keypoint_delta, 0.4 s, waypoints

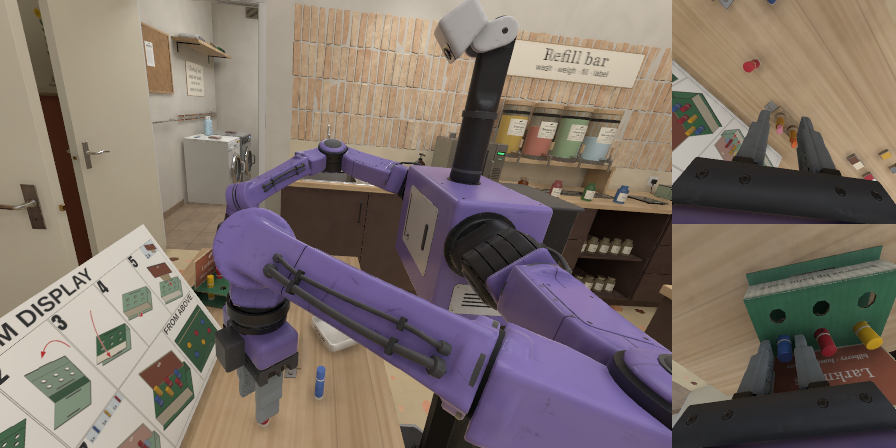R -273 448 794, -24 97 4, -16 0 -99, 28. L -68 355 293, 0 100 0, 66 0 -75, 35. Base. Camera 512, 3 36 93, 100 -9 0

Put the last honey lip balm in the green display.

R547464500524505502523506493 B500500500
